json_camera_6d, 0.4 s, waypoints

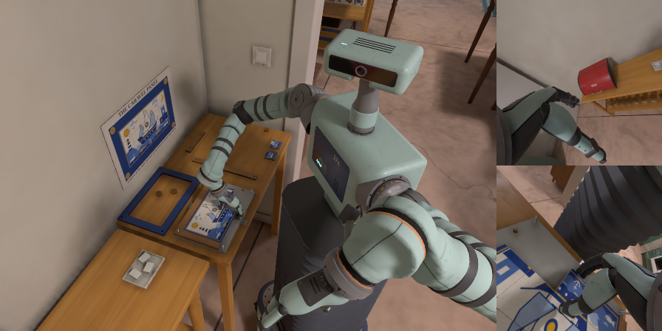R -72 173 1344, -19 65 74, 91 40 -12, 57, tips 12 5 105, 18 74 105, 4 74 105. L 68 219 516, 0 72 70, 95 -22 23, 81, tips 13 10 103, 18 -89 104, 3 -90 105. Base. Camera 1092, 0 -72 -70
{"right": {"position": [-0.072, 0.173, 1.344], "rotation": [0.376, -0.644, 0.666, 0.907, 0.405, -0.121], "gripper": 0.057, "thumb": [0.012, 0.005, 0.105], "index": [0.018, 0.074, 0.105], "middle": [0.004, 0.074, 0.105]}, "left": {"position": [0.068, 0.219, 0.516], "rotation": [-0.313, -0.662, 0.681, 0.950, -0.216, 0.226], "gripper": 0.081, "thumb": [0.013, 0.010, 0.103], "index": [0.018, -0.089, 0.104], "middle": [0.003, -0.090, 0.105]}, "base": [0.000, 0.000, 0.000]}

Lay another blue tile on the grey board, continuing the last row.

{"right": {"position": [-0.068, 0.155, 1.329], "rotation": [0.376, -0.644, 0.666, 0.925, 0.306, -0.226], "gripper": 0.060, "thumb": [0.012, 0.003, 0.105], "index": [0.017, 0.076, 0.105], "middle": [0.004, 0.075, 0.105]}, "left": {"position": [0.068, 0.219, 0.516], "rotation": [-0.313, -0.661, 0.682, 0.950, -0.216, 0.226], "gripper": 0.081, "thumb": [0.013, 0.010, 0.103], "index": [0.018, -0.089, 0.104], "middle": [0.003, -0.090, 0.105]}, "base": [0.000, 0.000, 0.000]}
